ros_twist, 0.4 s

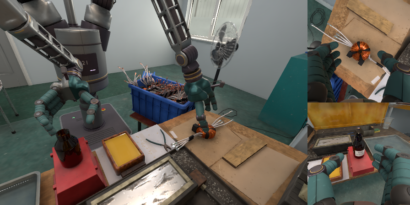R 627 -175 198, 91 -24 -34, -26 -97 0, 112, tips 0 -72 232, 37 68 234, 0 68 234, -37 68 234. L 832 439 120, 33 34 -88, 55 -83 -11, 145, tips 0 88 232, 37 -86 234, 0 -86 234, -37 -86 234. Camera 1150 -168 558, -69 52 -51, 57 82 6

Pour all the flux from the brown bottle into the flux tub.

right_twist: {linear: {x: 0.113, y: -0.026, z: -0.046}, angular: {x: 0.00, y: 0.00, z: 0.00}}
right_gripper: {position: 0.096}
right_thumb: {thumb_x: 0.000, thumb_y: 0.009, thumb_z: -0.001}
right_index: {index_x: 0.000, index_y: -0.008, index_z: 0.000}
right_middle: {middle_x: 0.000, middle_y: -0.008, middle_z: 0.000}
right_ring: {ring_x: 0.000, ring_y: -0.008, ring_z: 0.000}
left_twist: {linear: {x: 0.006, y: 0.007, z: -0.116}, angular: {x: 0.00, y: 0.01, z: -0.02}}
left_gripper: {position: 0.134}
left_thumb: {thumb_x: 0.000, thumb_y: -0.002, thumb_z: 0.000}
left_index: {index_x: 0.000, index_y: 0.010, index_z: 0.000}
left_middle: {middle_x: 0.000, middle_y: 0.010, middle_z: 0.000}
left_ring: {ring_x: 0.000, ring_y: 0.010, ring_z: 0.000}
